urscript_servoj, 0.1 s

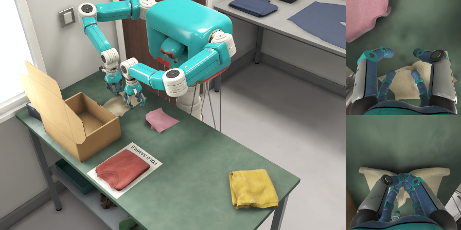R joints 89 46 -94 112 -92 69 121, 396 -138 52, 0 0 -100, -79 61 0, 0, tips 0 -4 123, 4 0 124, 0 6 122, -10 0 124. L joints 83 23 -81 98 -98 85 114, 384 15 55, 0 4 -100, 92 39 2, 53, tips 0 33 123, 33 0 123, 0 -33 123, -33 0 123. Torso joints 417. Base. Camera 1237 1293 1257, -50 -58 -64, -74 67 -3
servoj([1.5516, 0.8048, -1.6476, 1.9507, -1.6124, 1.1991, 2.1089]) # right
rq_move(255) # right
set_thumb([0.000, -0.004, 0.123]) # right
set_index([0.004, 0.000, 0.124]) # right
set_middle([0.000, 0.006, 0.122]) # right
set_ring([-0.010, 0.000, 0.124]) # right
servoj([1.4517, 0.4074, -1.4050, 1.7061, -1.7073, 1.4792, 1.9825]) # left
rq_move(148) # left
set_thumb([0.000, 0.033, 0.123]) # left
set_index([0.033, 0.000, 0.123]) # left
set_middle([0.000, -0.033, 0.123]) # left
set_ring([-0.033, 0.000, 0.123]) # left
set_torso([0.417])
set_base([0.000, 0.000, 0.0000])

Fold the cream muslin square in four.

set_thumb([0.000, 0.027, 0.095]) # right
set_index([-0.037, 0.000, 0.076]) # right
set_middle([0.000, -0.031, 0.082]) # right
set_ring([0.033, 0.000, 0.080]) # right
servoj([1.4473, 0.4080, -1.3984, 1.7065, -1.7120, 1.4882, 2.1207]) # left
rq_move(149) # left
set_middle([0.000, -0.032, 0.123]) # left
set_base([0.000, 0.000, -0.0005])
